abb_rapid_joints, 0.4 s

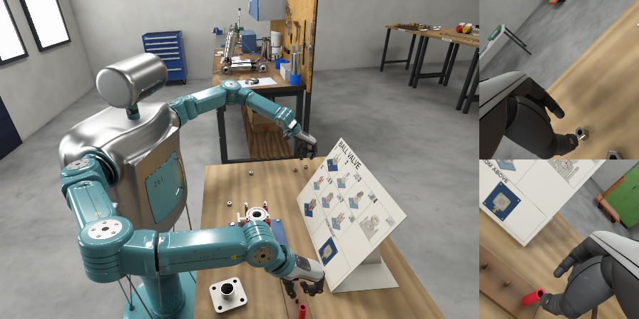R joints 103 44 -100 73 91 -48 8, 654 -268 118, -1 1 -100, 92 38 -1, 17, tips 15 24 124, 15 69 125, 6 44 74. L joints 107 67 -116 86 65 -45 52, 581 468 60, 0 0 -100, -95 -30 0, 16, tips 15 -25 124, 15 -69 125, 6 -43 74. Torso joints 288. Base. Camera 675 -712 740, -29 81 -51, 95 31 -5
T_ROB_R: MoveAbsJ [102.5,44.0,-100.2,72.9,91.1,-47.6,7.8], vmax, fine, tool0;
T_ROB_R: g_MoveTo 17.1;
T_ROB_R: Set_thumb [15.3,24.3,124.1];
T_ROB_R: Set_index [15.2,69.3,125.2];
T_ROB_R: Set_middle [6.1,43.6,74.3];
T_ROB_L: MoveAbsJ [106.9,66.6,-115.8,86.4,64.9,-45.1,52.2], vmax, fine, tool0;
T_ROB_L: g_MoveTo 16.4;
T_ROB_L: Set_thumb [15.2,-24.7,124.0];
T_ROB_L: Set_index [15.0,-68.9,125.1];
T_ROB_L: Set_middle [6.0,-43.3,74.4];
Set_torso [288.4];
Set_base [0.0,0.0,0.0];

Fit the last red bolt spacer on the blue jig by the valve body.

T_ROB_R: MoveAbsJ [101.9,44.1,-100.6,72.5,89.6,-46.4,9.4], vmax, fine, tool0;
T_ROB_R: g_MoveTo 17.6;
T_ROB_R: Set_thumb [15.4,23.8,124.1];
T_ROB_R: Set_index [15.0,69.1,125.1];
T_ROB_R: Set_middle [5.8,43.0,74.1];
T_ROB_L: g_MoveTo 16.7;
T_ROB_L: Set_thumb [15.0,-25.0,124.2];
T_ROB_L: Set_index [15.2,-68.5,125.2];
T_ROB_L: Set_middle [5.9,-43.4,74.6];
Set_base [-0.1,0.2,0.0];
